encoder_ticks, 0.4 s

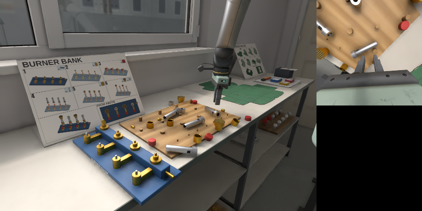R joints 56 50 -36 106 48 40 84, 99 -501 66, 2 -1 -100, -44 -90 0, 24. Torso joints 543. Base. Camera 655 156 358, -35 -86 -36, -93 37 1
2687,2622,1634,3257,2595,2499,3006,24,543,0,0,2048

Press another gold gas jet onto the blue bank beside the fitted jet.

2674,2683,1582,3220,2551,2530,3079,24,543,0,0,2048
